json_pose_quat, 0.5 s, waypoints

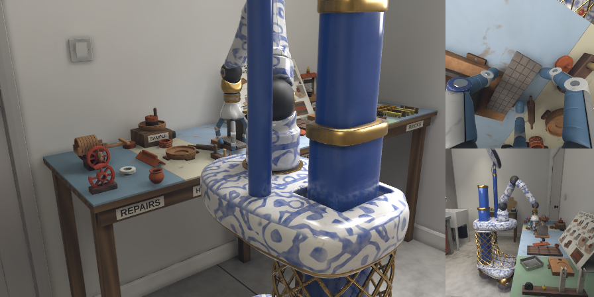R 432 -157 33, -1 0 -100, 11 99 0, 79, tips 0 -48 147, 41 23 147, -41 24 147. Base. Camera -684 704 442, 77 -56 -29, -60 -80 -3
{"arm": {"position": [0.432, -0.157, 0.033], "rotation": [0.003, -0.056, -0.998, 0.000], "gripper": 0.079, "thumb": [0.000, -0.048, 0.147], "index": [0.041, 0.023, 0.147], "middle": [-0.041, 0.024, 0.147]}, "base": [0.000, 0.000, 0.000]}

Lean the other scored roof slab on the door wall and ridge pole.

{"arm": {"gripper": 0.045, "thumb": [0.000, -0.026, 0.145], "index": [0.024, 0.013, 0.144], "middle": [-0.026, 0.014, 0.145]}, "base": [0.000, 0.001, 0.000]}
